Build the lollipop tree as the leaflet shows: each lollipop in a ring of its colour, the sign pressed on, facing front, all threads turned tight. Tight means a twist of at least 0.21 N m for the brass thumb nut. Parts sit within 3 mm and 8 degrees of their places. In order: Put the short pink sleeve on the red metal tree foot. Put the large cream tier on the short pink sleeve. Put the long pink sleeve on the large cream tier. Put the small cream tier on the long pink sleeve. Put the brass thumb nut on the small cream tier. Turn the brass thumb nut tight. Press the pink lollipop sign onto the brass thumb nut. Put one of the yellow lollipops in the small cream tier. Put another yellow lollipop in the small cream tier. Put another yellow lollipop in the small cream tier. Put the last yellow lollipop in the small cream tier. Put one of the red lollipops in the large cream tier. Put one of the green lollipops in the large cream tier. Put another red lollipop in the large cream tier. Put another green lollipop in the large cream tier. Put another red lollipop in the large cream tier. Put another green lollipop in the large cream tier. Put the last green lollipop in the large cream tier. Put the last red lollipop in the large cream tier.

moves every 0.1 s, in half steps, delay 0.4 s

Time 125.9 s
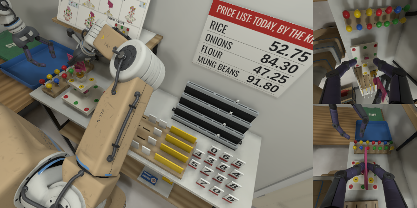C551 R434619402444574537552497585000t500495644i500508645e501557325 L400626410534594506552476582040t500529646i500472646e323560394

R500504496
R500504496
R500504496
R502502496
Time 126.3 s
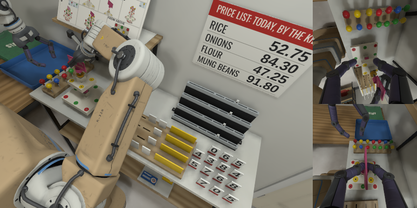C551 R434620402444574537553497585000t500495644i500508645e501557325 L400626410534594506552476582040t500529646i500472646e323560394

hold
hold
hold
R499500497
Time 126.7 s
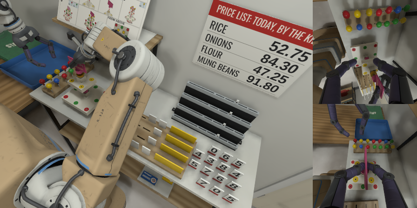C551 R434622402444574537553497585000t500495644i500508645e501558325 L400626410534594506552476582040t500529646i500472646e323560394

R499502497
R502504496
R502506496
R502510496
R502512496
R502516496
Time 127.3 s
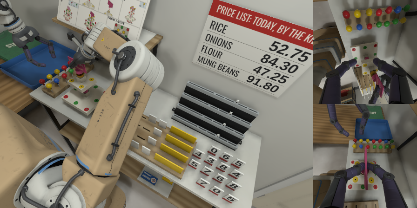C551 R434622402444574537552497585000t500495644i500508645e501558326 L400626410534594506552476582040t500529646i500472646e323560394

R502518496
R502520496
R502524496t500537470i500450451
hold
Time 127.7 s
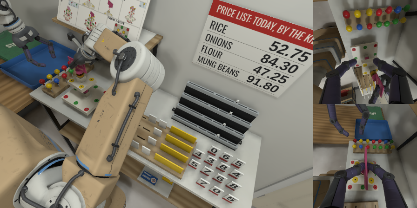C551 R434622402444574538552496585000t500495644i500508645e501559326 L400626410534594506552476582040t500529646i500472646e323560394

R502524496
hold
hold
R502528496
